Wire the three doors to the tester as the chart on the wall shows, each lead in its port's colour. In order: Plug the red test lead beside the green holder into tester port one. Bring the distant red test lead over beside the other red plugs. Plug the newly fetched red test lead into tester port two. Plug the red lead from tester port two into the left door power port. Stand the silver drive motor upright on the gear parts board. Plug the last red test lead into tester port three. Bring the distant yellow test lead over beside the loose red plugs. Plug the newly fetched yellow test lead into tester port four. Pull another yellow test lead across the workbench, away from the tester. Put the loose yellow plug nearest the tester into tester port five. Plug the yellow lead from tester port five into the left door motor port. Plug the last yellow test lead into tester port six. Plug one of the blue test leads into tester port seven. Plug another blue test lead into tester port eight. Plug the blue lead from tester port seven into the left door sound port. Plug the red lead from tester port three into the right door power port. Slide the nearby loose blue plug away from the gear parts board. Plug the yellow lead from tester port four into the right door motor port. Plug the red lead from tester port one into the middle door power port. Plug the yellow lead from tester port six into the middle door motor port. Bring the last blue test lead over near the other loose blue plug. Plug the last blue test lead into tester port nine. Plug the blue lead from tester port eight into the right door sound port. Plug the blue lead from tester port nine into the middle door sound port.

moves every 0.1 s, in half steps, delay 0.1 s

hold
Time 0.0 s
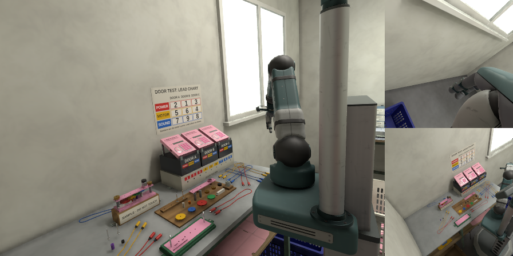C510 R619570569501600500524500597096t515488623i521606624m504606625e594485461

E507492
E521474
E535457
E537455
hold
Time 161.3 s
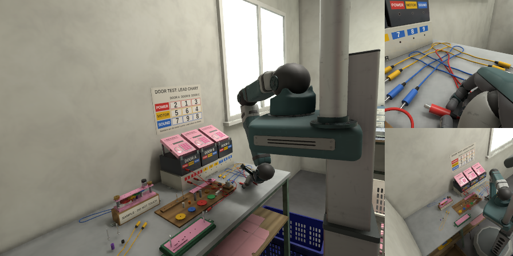C510 R560632508446577534553500585003t518534606i518560607m506543571e570513501

Rt499496501m500500502
Rt499496500m500500502
R497504503i499502500
R495504504500498500500m500501501
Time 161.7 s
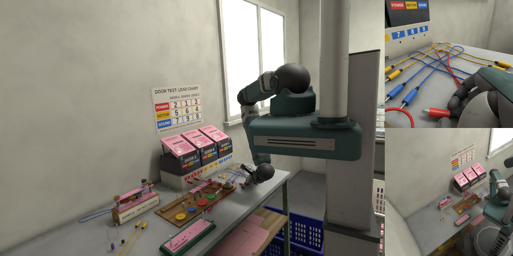C510 R560632508446577534553500585009t518530606i518564607m506543574e570513501

R495504504i499502501
R494506505t499501500i500499500m500500499
R494506505500498500500t500503499i501496499m500500497
Rt500505499i501495499
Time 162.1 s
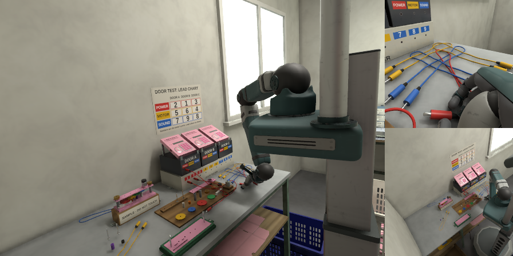C510 R559632509445577534552499585009t518530605i518564607m507544574e569513501

R497506503t500505499m500500497
Ri500497500m500500497
Ri500499500m500500497
R497504500t499498502i499501502m500500497
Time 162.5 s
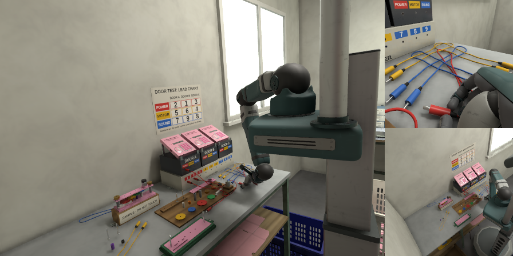C510 R559632509445577534552499586002t519534604i519559606m506544570e569513501

Rt499501501i500499501m500500497
Rt499503500i500497500m500500497
Rt500504499i501496499m500500497
Rt500504499m500500497
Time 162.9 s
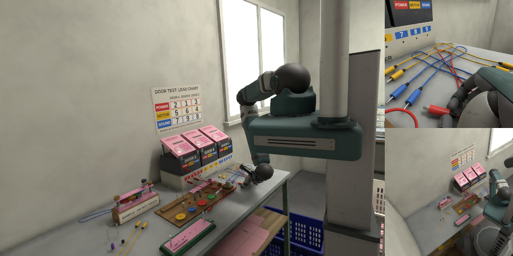C510 R559632509445577534551499586001t518535605i519558606m506544567e569513501

Ri501496499m500500497
Ri500496499
hold
hold
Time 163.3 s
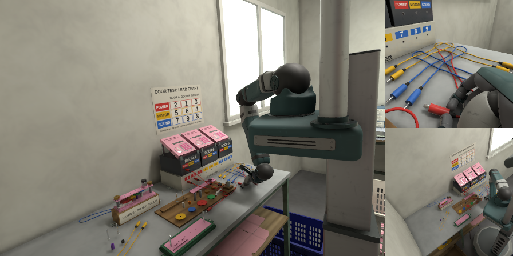C510 R558632509445577534551499586000t519536605i519558606m506544564e569513501

Rt499504498m500501499
Rt499503499i500497500m500501500
Rt499500500i500501501m500499505
Rt499496502i499505501m500498508
Rt499495503i499506502m500499506
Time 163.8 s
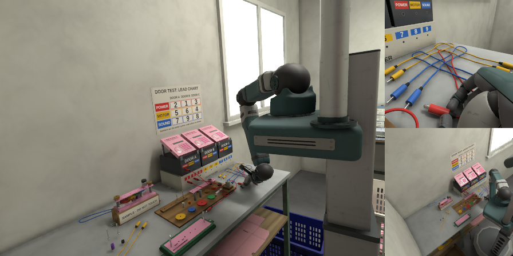C510 R558632509445577534551499586001t519535605i519558606m506543568e569513501

Rt499494503i499506502m500500504
Rt498494502i499506502m500500504
Rt498494501m500501505
Rt497495501m500501505
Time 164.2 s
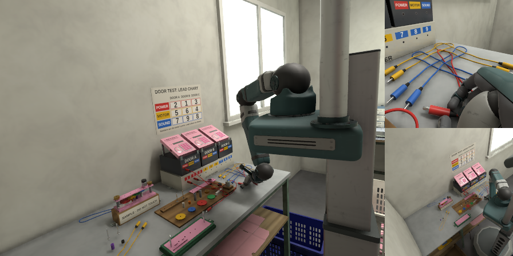C510 R558632509445577534551499586007t519531606i518563607m506543573e569513501

R498506501i499504502m499501504
R497506503t498498500i499502501m500500501
R493506504500498500500t499502500i500498500m500500498
R491506505t500504499i501496499m500499497
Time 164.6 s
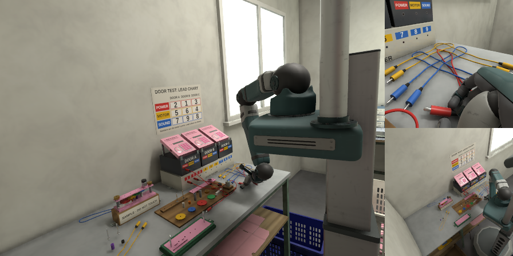C510 R558632509445577534551499586009t518529606i518564607m506544576e569513501

R491506505500498500500t500505499i501495499m500500497
R491506505t500504499m500500497
Rt499502500m500500497
Rt499498501i499501501m500500497
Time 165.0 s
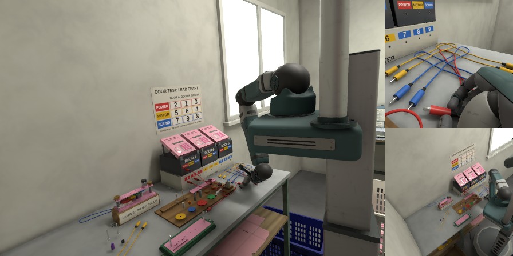C510 R557632510445577533550499586002t519535604i519559606m506543572e568513501

Rt499497502i499502502m500500497
Rm500500499
Rt499498502m500500501
Rt499500501i500500501m500500502
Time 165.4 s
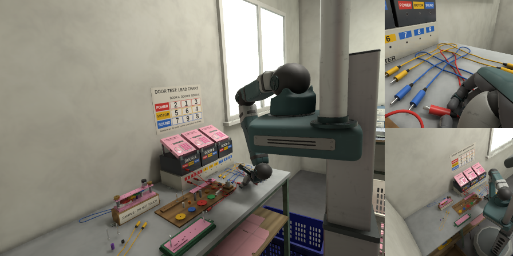C510 R557632510445576533550499586003t518534605i518560606m506543569e568512501

Rt499502500i500498500m500500501
Rt500504499i501496499m500500497
Rt500504499
Rt500504499i501496499m500500497
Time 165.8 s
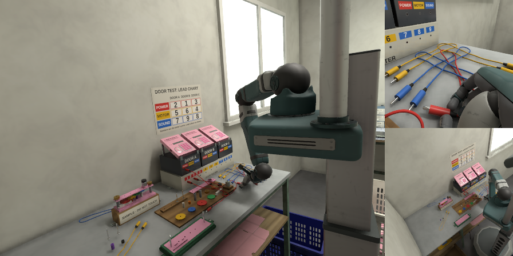C510 R557632510445577533550499587001t519535605i519558606m506543568e568513500

Rm500500497
hold
R498504501500500500500t499504499i500496499m500500497
hold
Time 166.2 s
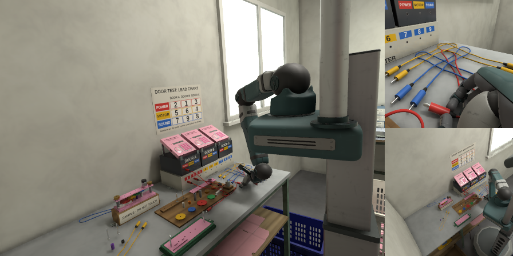C510 R557632510445576533550499587000t519536605i519558606m506544565e568513500

hold
Rm500501498
Rm500501499
Rt499501500i500500501m500500503
Rt499496502i499505501m500498507
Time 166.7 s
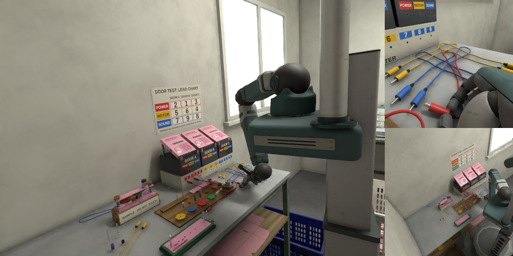C510 R557632510445576533550499587000t519536605i519558606m506544565e568512500

Rt499494502i499507502m500499508
Rt499493502i499507502m500500505
Rt498493502i499506502m500500504
Rt498494501i499506501m500501505
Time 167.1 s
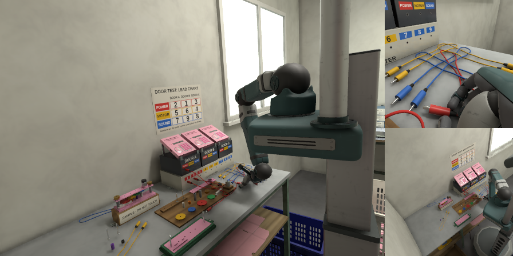C510 R557632511445576533550499587007t519531606i518563607m506543572e568512500

Ri499505501m500501505
Rt497496501m500502504
Rt498498501i499501501m500501500
Rt499502500i500497500m500500497
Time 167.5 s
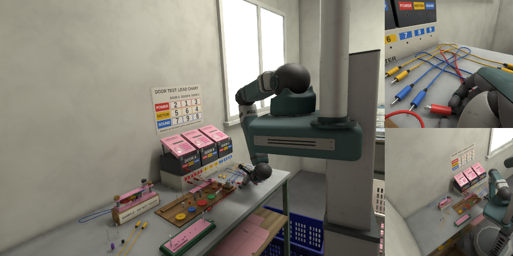C510 R557632511445576533550499587012t519528606i518565607m506544575e568512501

Rt499505499i500495499
Rm500500497
Rt499505499i500496499m500500497
Rm500500497
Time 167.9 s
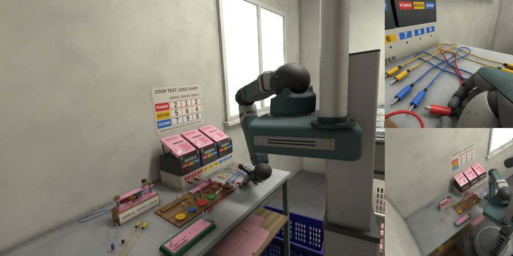C510 R557632511445576533550499587004t519534605i518561606m506544571e568512501

Rt499501500i500499500m500500497
Rt499499501i500500501m500500497
Rt499497502i499502502m500500497
R499500498m500500498
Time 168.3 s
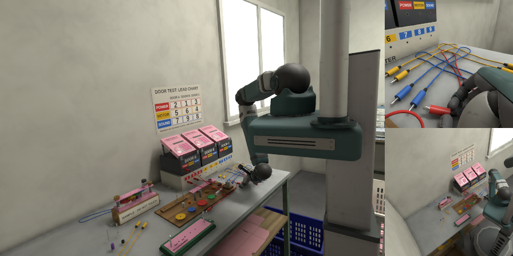C510 R557632511445576533550499587003t519534605i518560606m506544568e568512500

R499492498t499496502i499503502m500500502
R499484498499498498500t499495501i499504501m500499504
R498474501498496494500i499504500m500499504
R498470501496494493500m500499504
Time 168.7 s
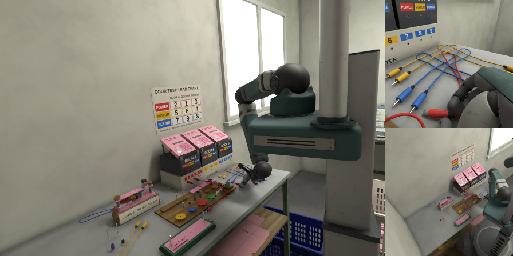C510 R557628510446578531548499588010t518529606i517565608m506543572e567509501

R500474500495494491500i500501500m500500502
R499484498m500501502
R500492500497498497500
hold
